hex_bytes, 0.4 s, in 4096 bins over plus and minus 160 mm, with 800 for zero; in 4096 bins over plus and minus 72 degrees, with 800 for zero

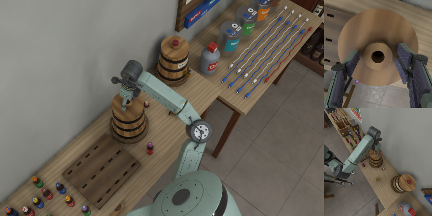R -85 1264 763, -10 99 4, 42 0 91, 66. Base. Camera 1496, 5 86 50, 100 -6 0

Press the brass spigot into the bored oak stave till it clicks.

7D58B36CE7F382A8C1733800800800
